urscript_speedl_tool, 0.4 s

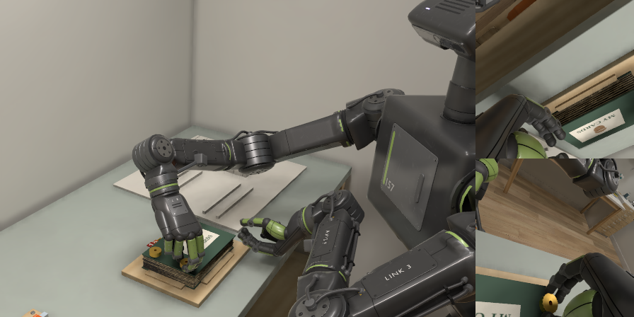R -66 613 812, 0 100 -5, 60 -4 -80, 17, tips 14 32 124, 24 66 125, 6 63 125, -9 41 58, -21 41 52. L 56 590 903, -91 0 42, -5 -99 -11, 14, tips 15 -32 124, 24 -61 125, 6 -61 125, -10 -40 66, -22 -40 59. Base. Camera 1528, 3 42 90, 100 -7 0

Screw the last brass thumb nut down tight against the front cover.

speedl(in_tool([0.002, -0.003, 0.000, 0.03, 0.01, 2.08]), a=5) # right
rq_move(249) # right
set_thumb([0.003, 0.005, -0.002]) # right
set_index([0.000, 0.000, 0.000]) # right
set_middle([0.000, 0.000, 0.000]) # right
set_ring([-0.002, 0.002, -0.002]) # right
set_little([0.000, 0.001, -0.003]) # right
speedl(in_tool([-0.001, 0.000, 0.000, 0.00, 0.00, 0.00]), a=5) # left
rq_move(217) # left
set_thumb([0.000, 0.000, 0.000]) # left
set_index([0.000, 0.000, 0.000]) # left
set_middle([0.000, 0.000, 0.000]) # left
set_ring([0.000, 0.000, 0.000]) # left
set_little([0.000, 0.000, 0.000]) # left
set_base([0.000, 0.000, 0.000])
